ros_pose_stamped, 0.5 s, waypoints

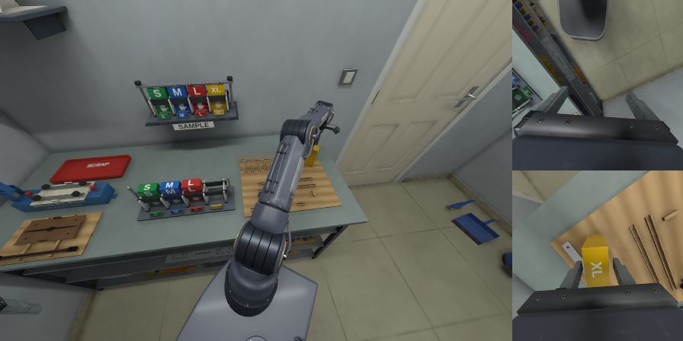R 55 -815 125, 0 1 -100, -11 99 1, 56. L 409 174 302, 0 0 -100, 0 100 0, 110. Base. Head -63 49. Camera 6 -72 737, 29 -59 -75, -89 -45 0
right_pose: {position: {x: 0.0546, y: -0.8155, z: 0.1252}, orientation: {x: 0.056, y: -0.998, z: -0.004, w: 0.000}}
right_gripper: {position: 0.0565}
left_pose: {position: {x: 0.4090, y: 0.1744, z: 0.3021}, orientation: {x: 0.000, y: -1.000, z: -0.001, w: 0.001}}
left_gripper: {position: 0.1100}
base: {forward: 0.0000, left: 0.0000, turn_left: 0.000}
head: {pan: -1.106, tilt: 0.854}

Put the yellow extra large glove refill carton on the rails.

right_pose: {position: {x: 0.0545, y: -0.8154, z: 0.1205}, orientation: {x: 0.056, y: -0.998, z: -0.004, w: 0.001}}
right_gripper: {position: 0.0505}
left_pose: {position: {x: 0.4094, y: 0.1751, z: 0.3018}, orientation: {x: 0.000, y: -1.000, z: 0.000, w: 0.000}}
base: {forward: -0.0002, left: 0.0002, turn_left: 0.000}
head: {pan: -1.104, tilt: 0.854}
